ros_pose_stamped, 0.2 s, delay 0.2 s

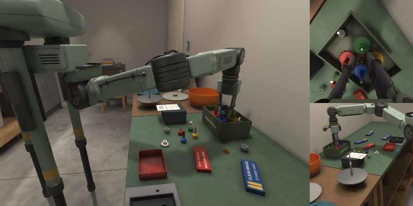R 811 13 89, 0 0 -100, 71 -70 0, 28. Base. Camera 431 -610 382, 9 93 -35, 99 -10 -2
pose: {position: {x: 0.8114, y: 0.0135, z: 0.0889}, orientation: {x: -0.923, y: -0.385, z: 0.002, w: 0.000}}
gripper: {position: 0.0282}
base: {forward: 0.0000, left: 0.0000, turn_left: 0.000}

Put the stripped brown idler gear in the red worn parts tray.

pose: {position: {x: 0.8106, y: 0.0135, z: 0.0888}, orientation: {x: -0.923, y: -0.385, z: 0.001, w: 0.001}}
gripper: {position: 0.0004}
